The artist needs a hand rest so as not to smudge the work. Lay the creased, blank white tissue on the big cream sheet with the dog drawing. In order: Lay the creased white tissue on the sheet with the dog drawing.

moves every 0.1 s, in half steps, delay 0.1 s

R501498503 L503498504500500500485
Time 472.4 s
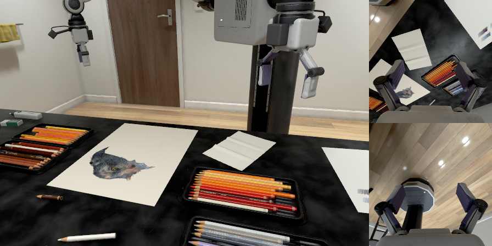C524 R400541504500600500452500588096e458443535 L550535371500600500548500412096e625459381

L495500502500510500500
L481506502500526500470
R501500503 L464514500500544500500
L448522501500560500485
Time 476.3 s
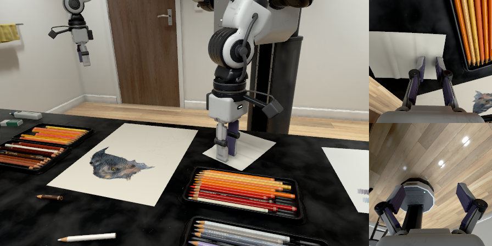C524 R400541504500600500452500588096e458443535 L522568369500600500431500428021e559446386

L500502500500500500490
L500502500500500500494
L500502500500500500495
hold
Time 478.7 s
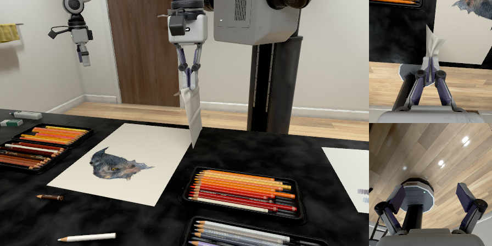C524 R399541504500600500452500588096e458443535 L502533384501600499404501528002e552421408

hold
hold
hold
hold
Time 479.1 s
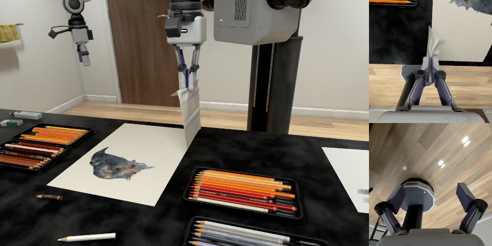C524 R400541504500600500452500588096e458443535 L502533384500600500405500530002e551421408

hold
hold
hold
hold
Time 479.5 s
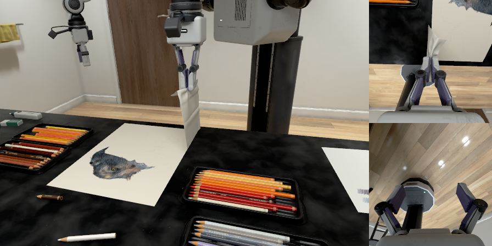C524 R399541504500600500452500588096e458443535 L502533384500600500405500530002e551421408

hold
L486506506
L467518512
L449532517
L439540519
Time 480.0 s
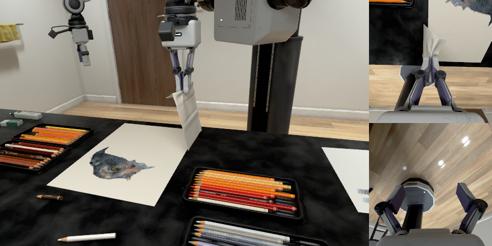C524 R400541504500600500452500588096e458443535 L498536385500600500405500530002e547422410

L435546523
L432550524
L432554524
L433554522
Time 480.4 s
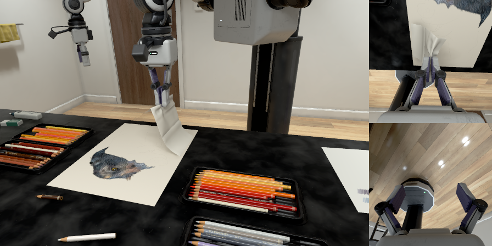C524 R399541504500600500452500588096e458443535 L485545389501600500405501530002e532430416

L433556522
L434556520
L441554519
L446550518
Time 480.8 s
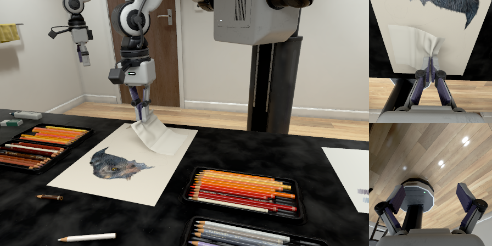C524 R399541504500600500452500588096e458443535 L471556393501600500405501530002e520443421

L457544514
L464538513
L475530510
L483524507
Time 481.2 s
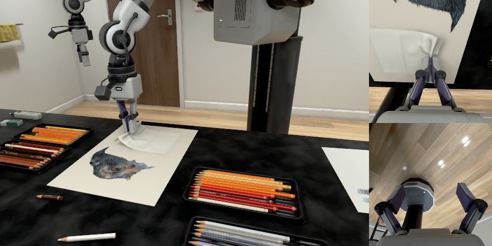C524 R399541504500600500452500588096e458443535 L463565396501600500405501530002e513454424

L494518504
L499512502
L502506501
hold
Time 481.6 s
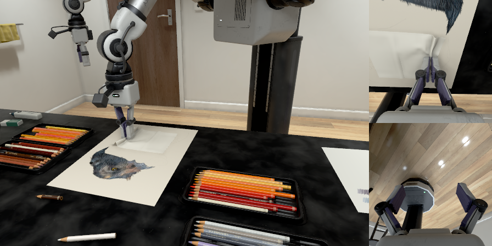C524 R399541504500600500452500588096e458443535 L461568397500600500405500530002e512459424

hold
L502498501500500500507
L502494501500500500515
L502494501
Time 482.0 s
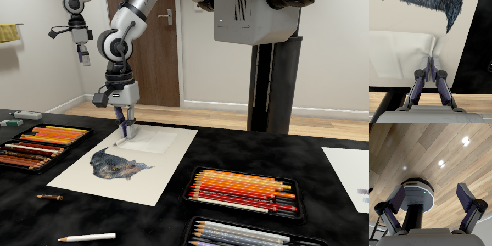C524 R399541504500600500452500588096e458443535 L461568397500600500405500530013e512459424

L503494499500500500504
L503492499
L502490501500500500507
L504478502
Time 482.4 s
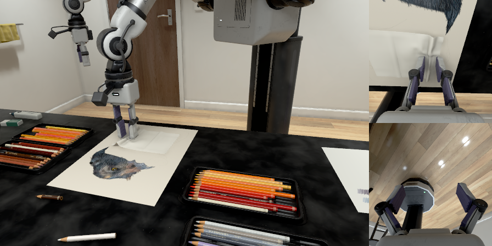C524 R399541504500600500452500588096e458443535 L461567397500600500405500530025e512458424

L504460502500500500529
L502432501
L502410501500500500540
L502394501500500500528
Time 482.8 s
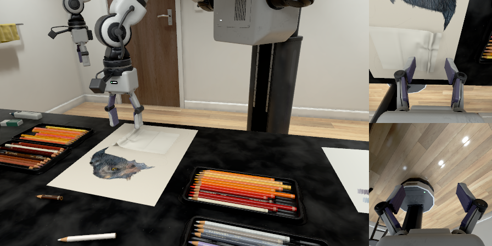C524 R399541504500600500452500588096e458443535 L461558397500600500405500530061e513452425

L502390501500500500527
L502408501
L502428501
L502460501
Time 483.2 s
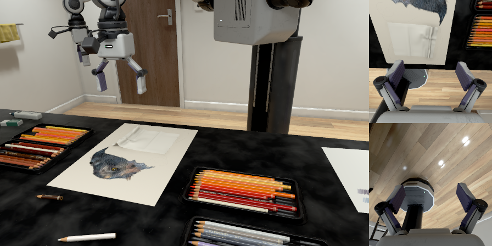C524 R399541504500600500452500588096e458443535 L461539397500600499405500530096e518439428

hold
hold
hold
hold
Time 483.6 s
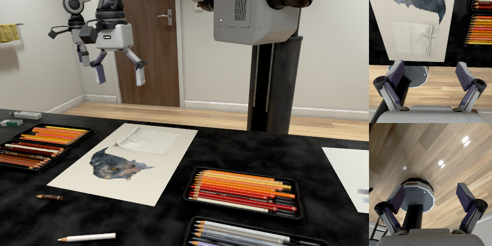C524 R399541504500600500452500588096e458443535 L461536397500600500405500530096e519437428

hold
hold
hold
hold
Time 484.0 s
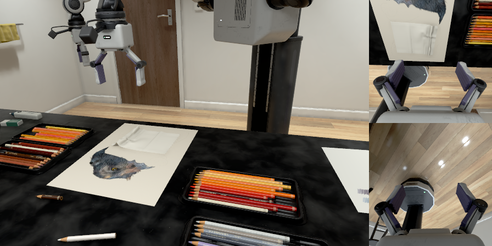C524 R399541504500600500452500588096e458443535 L461536397500600500405500530096e519437428

hold
hold
hold
hold
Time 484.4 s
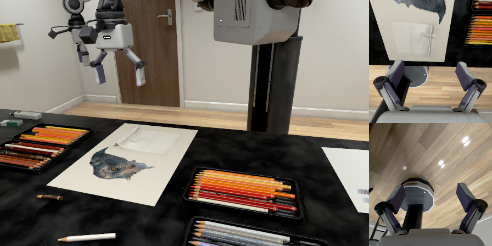C524 R399541504500600500452500588096e458443535 L461536397500600500405500530096e519437428

done
